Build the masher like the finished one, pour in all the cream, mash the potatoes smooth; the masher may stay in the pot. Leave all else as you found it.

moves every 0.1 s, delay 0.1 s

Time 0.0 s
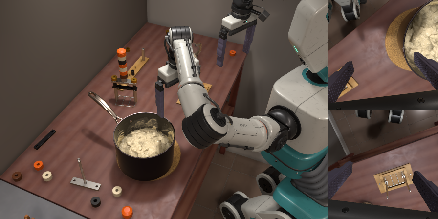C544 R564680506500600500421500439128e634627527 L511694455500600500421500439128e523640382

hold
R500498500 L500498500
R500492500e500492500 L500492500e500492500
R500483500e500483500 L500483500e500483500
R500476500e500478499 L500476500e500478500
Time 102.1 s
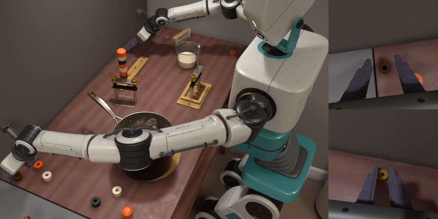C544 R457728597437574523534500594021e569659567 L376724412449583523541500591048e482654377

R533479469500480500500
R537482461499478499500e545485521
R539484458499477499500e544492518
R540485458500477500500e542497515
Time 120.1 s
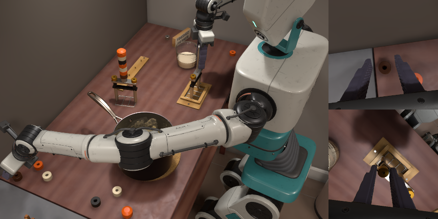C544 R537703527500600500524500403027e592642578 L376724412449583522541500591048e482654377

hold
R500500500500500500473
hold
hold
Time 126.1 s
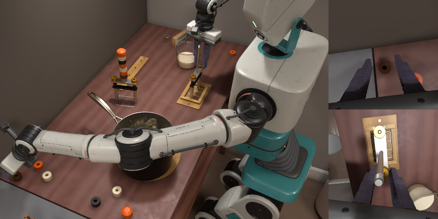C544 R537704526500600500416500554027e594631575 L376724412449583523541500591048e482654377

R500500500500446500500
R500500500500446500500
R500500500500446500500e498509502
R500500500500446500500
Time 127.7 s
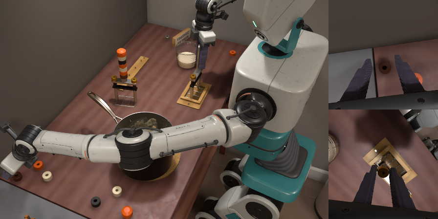C544 R537704527500600500528500404027e591642578 L376724412449583523541500591048e482654377

hold
hold
hold
R500500500500523500500
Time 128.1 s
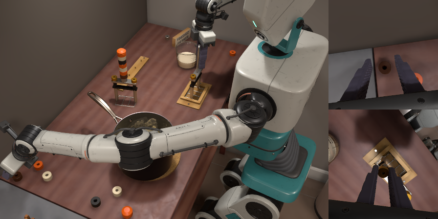C544 R537704527500600500528500404021e591642578 L376724412449583523541500591048e482654377

R500500500500545500500e502491498
R500500500500553500500
R500500500500554500500
R500500500500554499500e501491498
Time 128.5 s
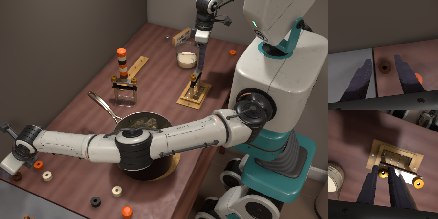C544 R537704527500600500466499406021e592640578 L376724412449583523541500591048e482654377

R500500500500554499500
R500500500500554499500
R500500500500554500500e501492497
R500500500500554500500
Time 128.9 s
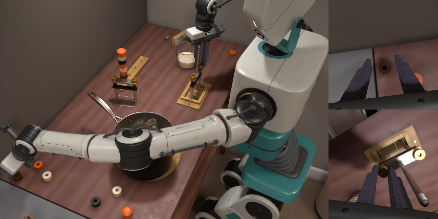C544 R537704527500600500408500460021e593637577 L376724412449583523541500591048e482654377

R500500500500554500500e501490496
R500500500500554499500
R500500500500554499500
R500500500500555499500e501489496
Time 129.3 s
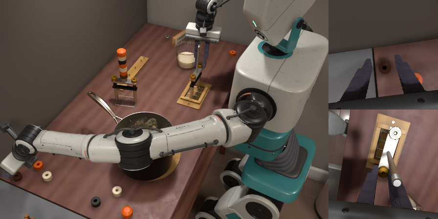C544 R537704527500600500408500539021e594633576 L376724412449583523541500591048e482654377

R500500500500555500500
R500500500500554500500
R500500500500554500500e502489495
R500500500500554499500
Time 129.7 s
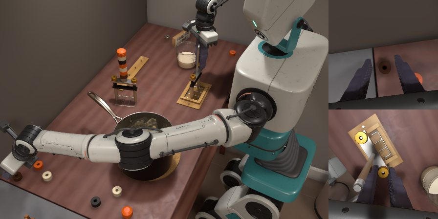C544 R537704527500600500466500594021e595628574 L376724412449583523541500591048e482654377

R500500500500554499500
R500500500500554500500e502488494
R500500500500554500500
R500500500500554500500
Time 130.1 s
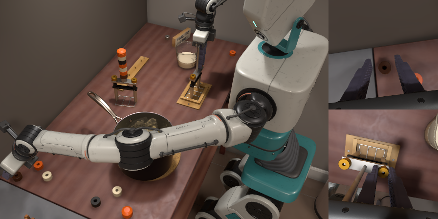C544 R537704527500600500545500589021e595623572 L376724412449583523541500591048e482654377

R500500500500554500500e502486492
R500500500500554500500
R500500500500554500500
R500500500500554500500
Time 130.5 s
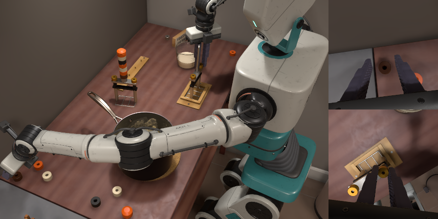C544 R537704527500600500596500529021e596618569 L376724412449583523541500591048e482654377

R500500500500554500500e501484488
R500500500500554499500
R500500500500550499510
R500500500500532500506
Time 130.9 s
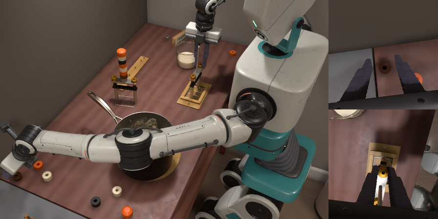C544 R537704527500600500592500460021e597611564 L376724412449583523541500591048e482654377

hold
hold
hold
hold
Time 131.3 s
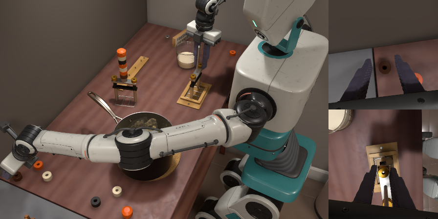C544 R537704527500600500577500436027e597609562 L376724412449583523541500591048e482654377

hold
hold
R500500500500478500500
R500500500500455500500
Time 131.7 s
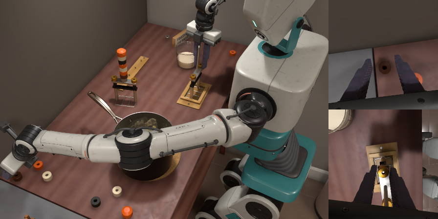C544 R537704527500600500579500439027e597609563 L376724412449583523541500591048e482654377

R500501500500447500500
R500501500500446500500e498513509
R500500500500446500500
R500499500500446500500
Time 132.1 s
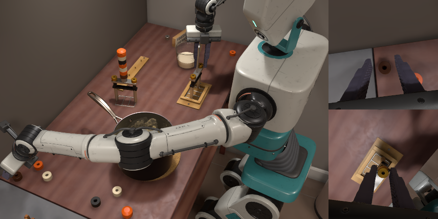C544 R537704527500600500599500514027e596615567 L376724412449583523541500591048e482654377

R500500500500446500500
R500500500500446500500
R500500500500446501500e499511506
R500500500499446500500
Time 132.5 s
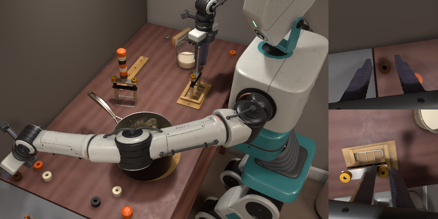C544 R537704527500600500558500581027e595622571 L376724412449583523541500591048e482654377

R500500500500446500500
R500501500500446500500e499510505
R500501500500446500500
R500500500500446500500
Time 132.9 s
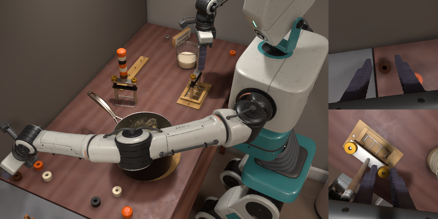C544 R537704527500600500481500598027e595626573 L376724412449583523541500591048e482654377

R500500500499446500500e499510504
R500500500500446500500
R500500500500446500500
R500500500500446500500e498509503
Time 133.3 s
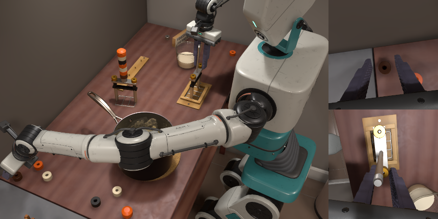C544 R537704526500600500416500553027e594631575 L376724412449583523541500591048e482654377

R500500500500446500500
R500500500500446500500
R500500500500446500500e498508502
R500500500500446500500
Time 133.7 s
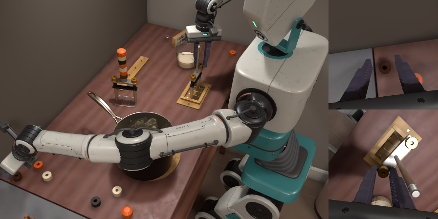C544 R537704527500600500401500485027e593635576 L376724412449583523541500591048e482654377

R500500500500446500500
R500500500500446500500e498508502
R500500500500446500500
R500500500500446500500e498506501
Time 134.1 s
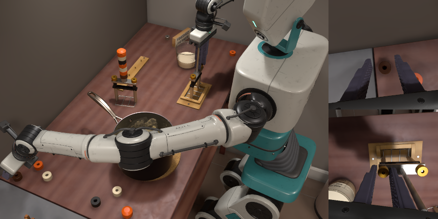C544 R537704527500600500451500413027e592639577 L376724412449583522541500591048e482654377

R500500500500446500500
R500500500500450500500
R500500500500468500500
hold
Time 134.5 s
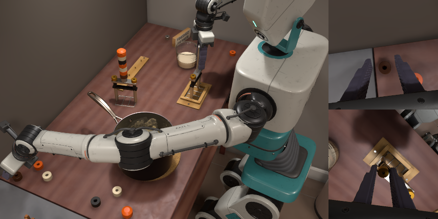C544 R537704527500600500524500403027e591642578 L376724412449583523541500591048e482654377

hold
R500500500500500500473
hold
hold
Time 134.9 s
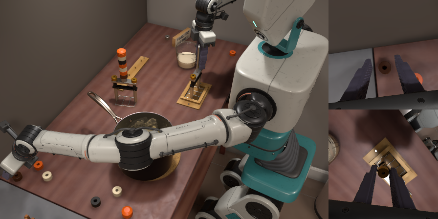C544 R537704527500600500528500404027e591643578 L376724412449583523541500591048e482654377

hold
hold
hold
R500500500500523500500e501495499
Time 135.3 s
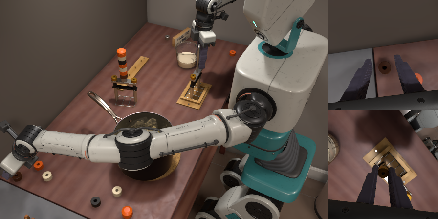C544 R537704527500600500528500404021e591643578 L376724412449583523541500591048e482654377

R500500500500545500500
R500500500500553500500e502491498
R500500500500554500500
R500500500500554500500
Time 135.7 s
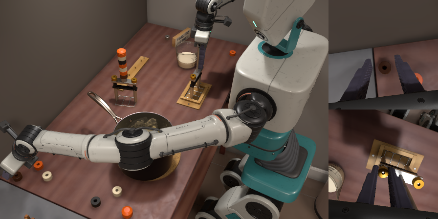C544 R537704527500600500466500406021e592640578 L376724412449583523541500591048e482654377

R500500500500554500500e501490497
R500500500500554499500
R500501500500554499500
R500501500500554500500e502491497
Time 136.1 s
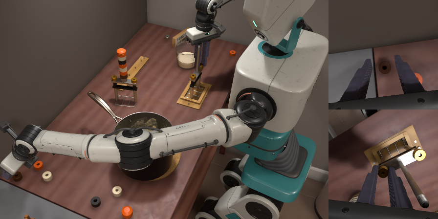C544 R537704527500600500408500460021e593637577 L376724412449583523541500591048e482654377

R500501500500554500500
R500501500500555500500
R500501500500555500500e501490496
R500501500500554499500
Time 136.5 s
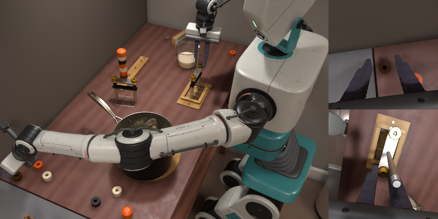C544 R537704527500600500408500540021e594633576 L376724412449583523541500591048e482654377

R500501500500554499500
R500501500500554500500e502489496
R500501500500554500500
R500501500500554500500
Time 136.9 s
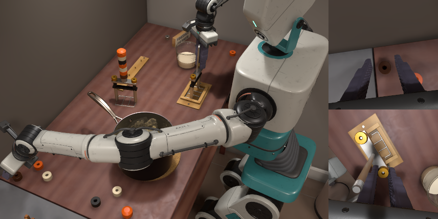C544 R537704527500600500466500594021e594628574 L376724412449583523541500591048e482654377

R500501500500554500500e502489495
R500501500500554500500
R500501500500554499500
R500501500500554499500e501487493
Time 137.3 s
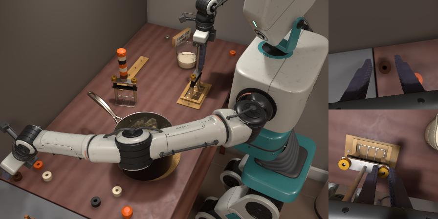C544 R537704527500600500545500590021e595624572 L376724412449583523541500591048e482654377

R500501500500554500500
R500501500500554500500
R500501500500554500500
R500501500500554500500e501485489
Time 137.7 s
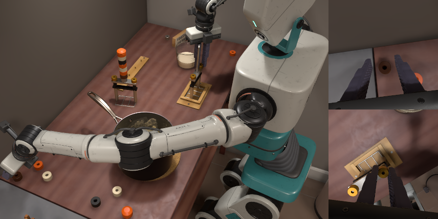C544 R537704527500600500596500529021e596619569 L376724412449583523541500591048e482654377

R500501500500555500500
R500501500500555499500
R500501500500551499500
R500500500500533500500
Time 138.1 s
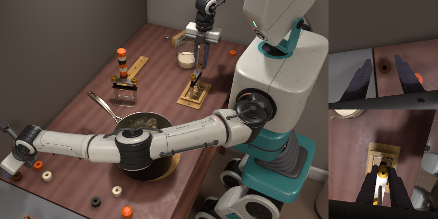C544 R537704527500600500588500452023e597613565 L376724412449583523541500591048e482654377

R500500500
hold
hold
R500500500500501500510
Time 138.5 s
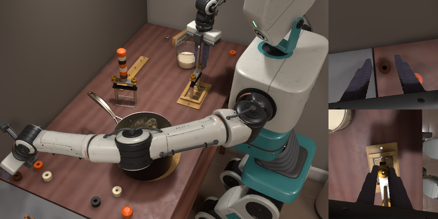C544 R537704527500600500577500436021e597610563 L376724412449583523541500591048e482654377

R500500500500501500507
hold
hold
hold
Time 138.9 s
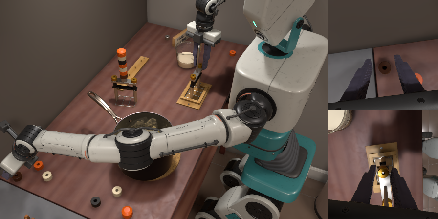C544 R537704527500600500577500436028e597610563 L376724412449583523541500591048e482654377

hold
hold
hold
R499492502501497500500
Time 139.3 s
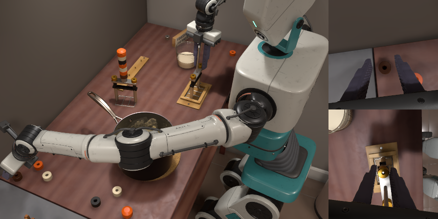C544 R537704527500600500576500435028e597610563 L376724412449583523541500591048e482654377

R498485507502493499500
R493489523503490499500
R488498539504487500513
R485504550504485500500
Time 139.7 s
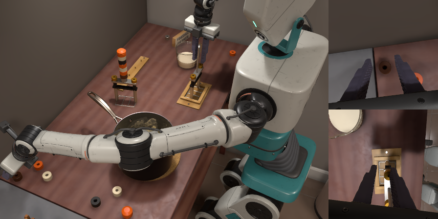C544 R535700533500600503583502445028e598611564 L376724412449583523541500591048e482654377

R484505554505485500500
R484506554505485499500e499521515
R484506554505485499500e498522514
R483506555505484500500e498524514
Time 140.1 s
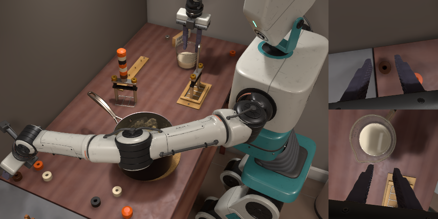C544 R528702556500600509594503465041e599618570 L376724412449583523541500591048e482654377

R483505555505484500500e497521511
R483505555505485500500
R482505554506485500500
R482505554506484501500
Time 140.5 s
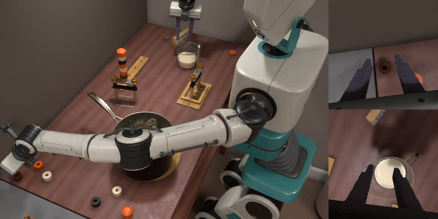C544 R521705580498599515599504488041e597627574 L376724412449583523541500591048e482654377

R482506554505484501500
R482508554505484500500
R481511552506483500500
R480517549506483501500
